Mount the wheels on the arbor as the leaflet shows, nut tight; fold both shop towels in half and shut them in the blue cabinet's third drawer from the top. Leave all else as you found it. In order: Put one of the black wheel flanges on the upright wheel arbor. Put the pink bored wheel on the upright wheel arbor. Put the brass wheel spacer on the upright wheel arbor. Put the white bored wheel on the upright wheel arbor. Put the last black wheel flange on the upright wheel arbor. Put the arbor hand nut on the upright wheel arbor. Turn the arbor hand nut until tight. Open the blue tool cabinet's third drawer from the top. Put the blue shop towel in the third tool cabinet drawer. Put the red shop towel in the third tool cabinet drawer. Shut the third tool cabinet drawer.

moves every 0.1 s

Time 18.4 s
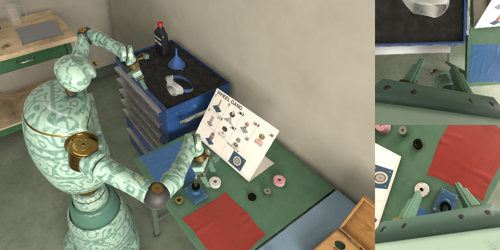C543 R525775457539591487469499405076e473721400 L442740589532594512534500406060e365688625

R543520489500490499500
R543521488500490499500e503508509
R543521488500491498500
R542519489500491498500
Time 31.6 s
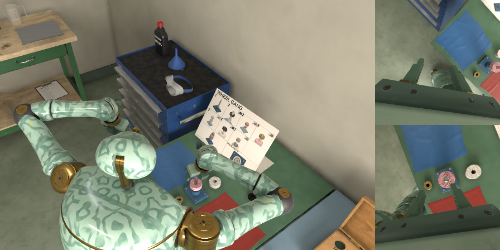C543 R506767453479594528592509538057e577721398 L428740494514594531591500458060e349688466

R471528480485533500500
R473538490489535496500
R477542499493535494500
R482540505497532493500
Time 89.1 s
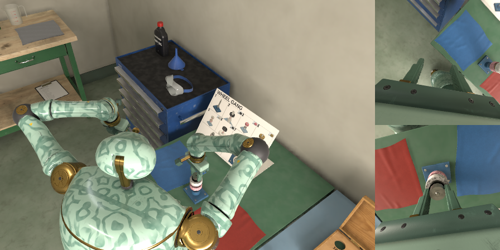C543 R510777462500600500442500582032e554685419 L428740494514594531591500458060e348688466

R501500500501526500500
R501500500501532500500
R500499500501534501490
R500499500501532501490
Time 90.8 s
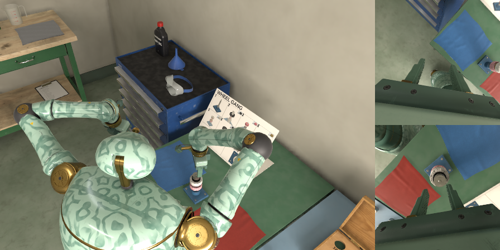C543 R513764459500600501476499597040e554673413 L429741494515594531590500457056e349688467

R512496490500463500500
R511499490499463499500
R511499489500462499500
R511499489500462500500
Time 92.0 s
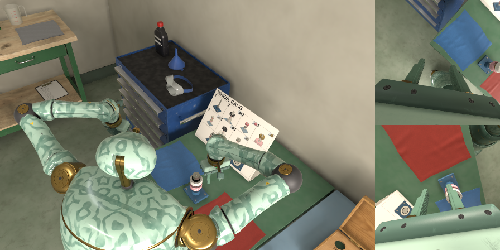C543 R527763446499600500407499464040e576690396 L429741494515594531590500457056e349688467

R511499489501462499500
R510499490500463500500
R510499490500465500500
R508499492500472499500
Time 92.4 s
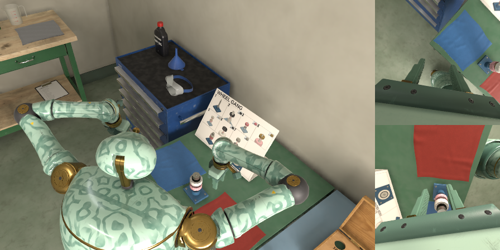C543 R533763441499600501445500417040e581695389 L429741494515594531590500457056e349688467

R506499494500481499500
R503499497500490500500
hold
hold
hold
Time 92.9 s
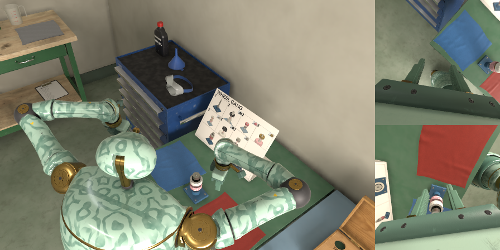C543 R534762440499600500457500410040e582697387 L429741494514594531590500457056e349688467

B500502499
B501507497
R499500500 B503512496
B504517494
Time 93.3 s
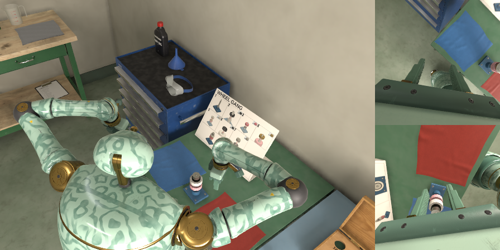C543 R531763442499600500455500410040e579697388 L427741496515594531590500456056e348687469

B504522492
B505526490
B506530488
B507535487
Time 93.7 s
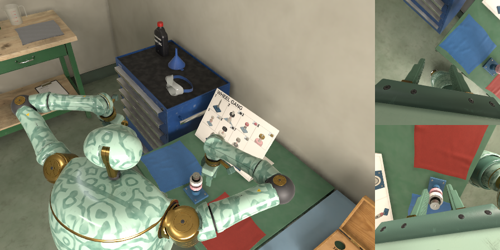C543 R525763446499600500453500412040e571697391 L422741503516594531589500454056e342687479

B508540485
B509543484
B509546483
B510550481
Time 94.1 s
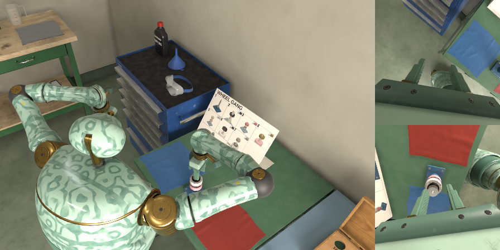C543 R511763455499600501448500415040e556697397 L412741518517594530586500449056e331687496

B511553480
B512556479
B512559478
B513561477
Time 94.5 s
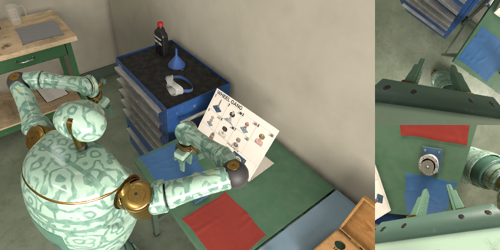C543 R496763466499600501442500418040e537697405 L401741536519594528582500443056e320687519

B513563476
B513564476
B514565476
B514566475
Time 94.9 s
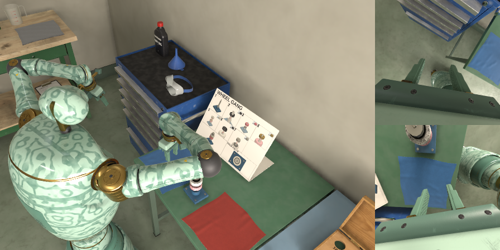C543 R482762479499600501437500422040e516697416 L392741554521594527578500438056e308687546

B514566475
B514566475
B514566475
B514565476
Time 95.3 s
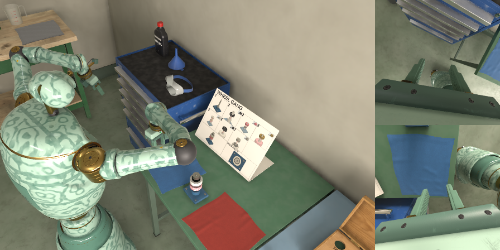C543 R464763496499600501431500428040e496697429 L382741580523594525573500431056e298687575

B514563476
B513562476
B512561477
B512559478
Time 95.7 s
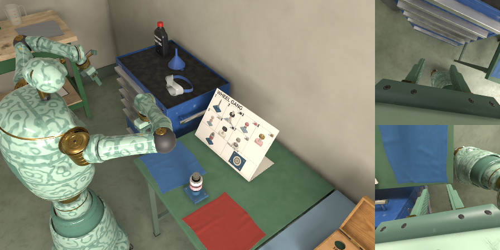C543 R453763510499600501426500433040e478697443 L376741598525594524568500427056e291688603

B512556479
B511553480
B510550481
B509546483
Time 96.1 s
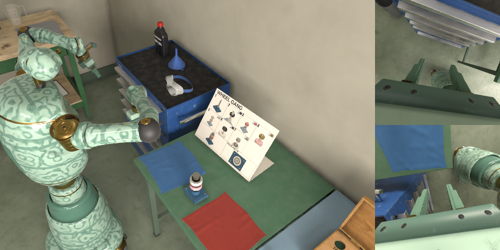C543 R441763526499600501422500438040e463697456 L370741620527594522563500422056e287688627

B509542485
B508538486
B507535487
B506531488
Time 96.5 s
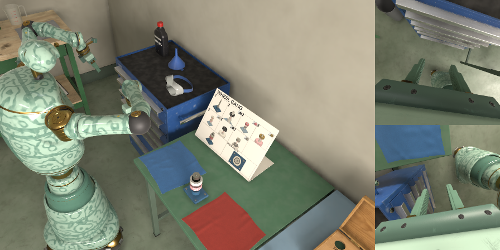C543 R434763536499600501419500441040e452697466 L367741633527594521559500420056e284688645

B505526490
B504521492
B503516494
B502511496
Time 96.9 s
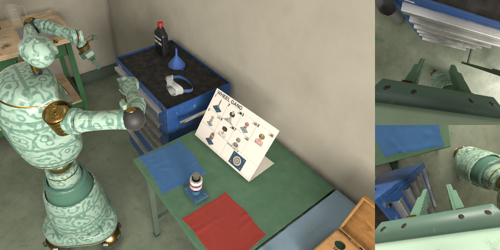C543 R431763542499600501418500443040e447697472 L366741640528594520557500418056e283688655

B502506498
hold
hold
hold
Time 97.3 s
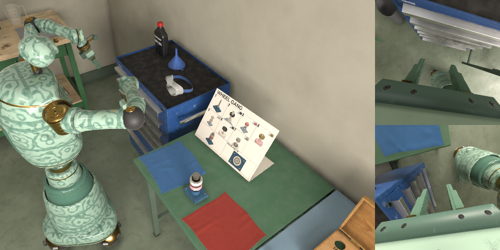C543 R431763543499600501418500443040e446697473 L366741641528594520557500418056e283688656

hold
hold
hold
hold
Le500495498
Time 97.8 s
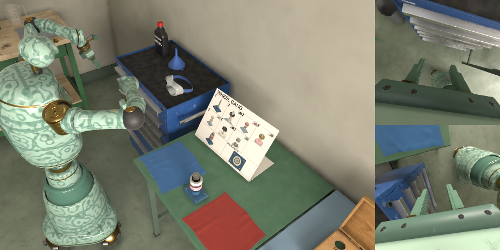C543 R431763543499600501418500443040e446697473 L366741641528594520557500418056e283688656

Le499489496
Le499485495
Le499484494
L497496506500498500500e495486493
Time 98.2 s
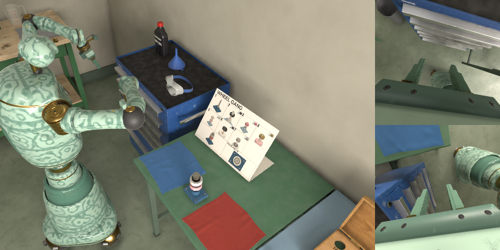C543 R431763542499600501418500443040e446697473 L366741641528594520557500418056e283682654

L494491518500495500500e487496496
L491485530500492498500
L487483539500489497500
L485484545500485494500
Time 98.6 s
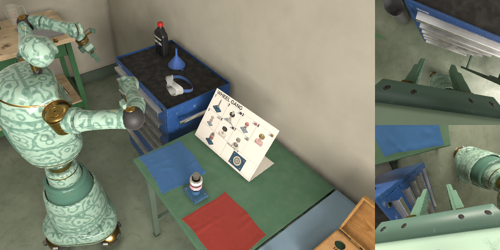C543 R431763543499600501418500443040e446697473 L363736651528593522565499424056e275684653

L485487548501480490500
L486495546501476485500
L489504541500474479500
L493515533499475475500
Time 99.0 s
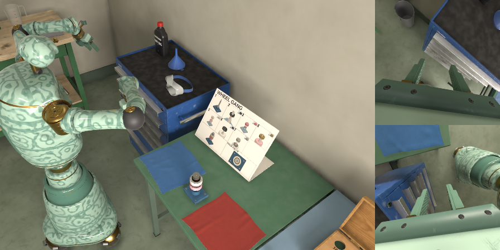C543 R431763542499600501418500443040e446697473 L356733673539586534585480452056e263700652

L498526523498477473500
L504535514497479472500
L508542505497482471500e483558477
L511545498497485473500e487554475
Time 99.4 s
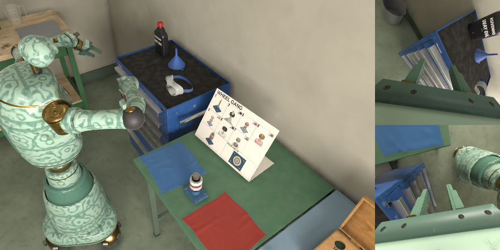C543 R431763543499600501418500443040e446697473 L357748680559566546580443481056e255727645

L513544493497489476500e495557472
L515543489497492478500e502564466
L516544486497493481500e508567458
L517544485497494483500e513563453
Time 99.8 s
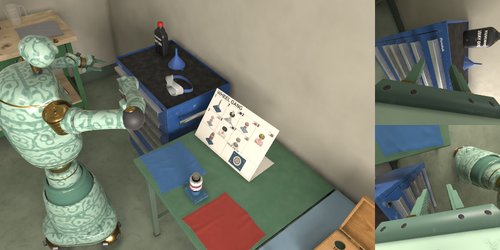C543 R431763543499600501418500443040e446697473 L364768677571548552559419494056e255753630

L517542484497496484500e516554450
L517543483498497485500e518546450
L517543482498497486500
L517543482498497488500
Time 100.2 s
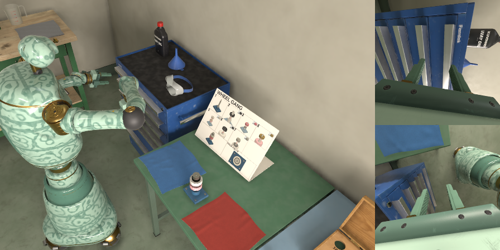C543 R431763543499600501418500443040e446697473 L371785671577535554542409499056e264774610

L517542482498497489500
L517542481499498490500
L517542480499499491500
L518542479499499492500
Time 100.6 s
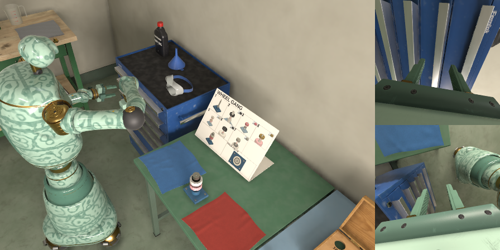C543 R431763542499600501418500443040e446697473 L380807662580522556525403503056e276783592

L518542480499499492500
L518541481498499492500
L517539481498499493500
L514534484499499494500
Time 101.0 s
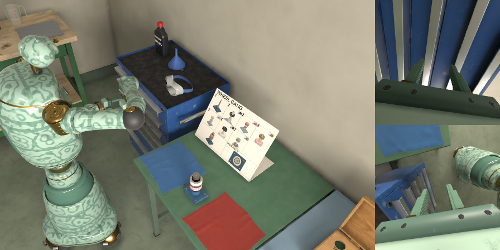C543 R431763542499600501418500443040e446697473 L388825653581514556513401505056e291787581

L511525488499499496500
L507515492499500498500
L502507497
L500502499500500500500
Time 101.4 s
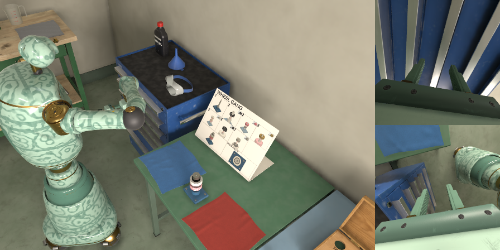C543 R431763542499600501418500443040e446697473 L391833649582510557509401506056e299788580

hold
L500499500
hold
hold
L499499501
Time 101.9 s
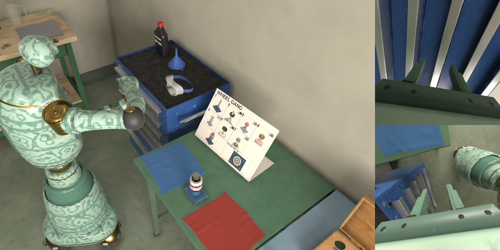C543 R431763542499600501418500443040e446697473 L392833649582510557509401506056e299788580

hold
hold
hold
L509498506
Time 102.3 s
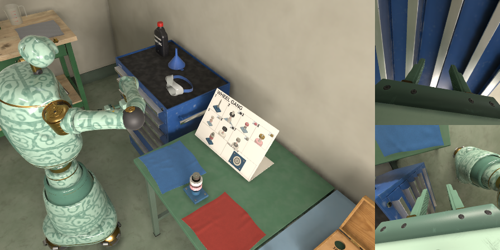C543 R431763542499600501418500443040e446697473 L392833650582511557509401506056e299788580

L518497512
L520498514
L519499513
L517499511
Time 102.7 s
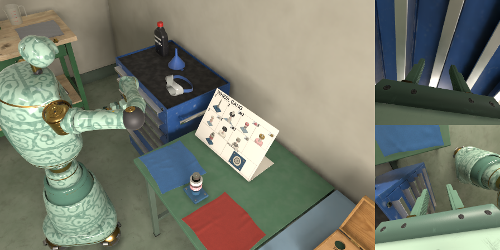C543 R431763543499600501418500443040e446697473 L401832656582510557508401506056e307788586

L514499510
L512499509
L511499508
L507500505
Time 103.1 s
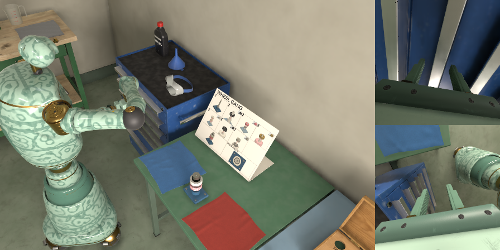C543 R431763543499600501418500443040e446697473 L406832660582510557508401506056e313786590

hold
hold
L499499499500500500460
L500499499500500500460
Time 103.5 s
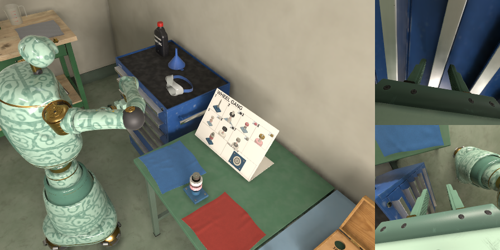C543 R431763542499600501418500443040e446697473 L406832660582510557509401506035e314786591

L500499500500500500460
L499501500500500500485
hold
hold
L497501498
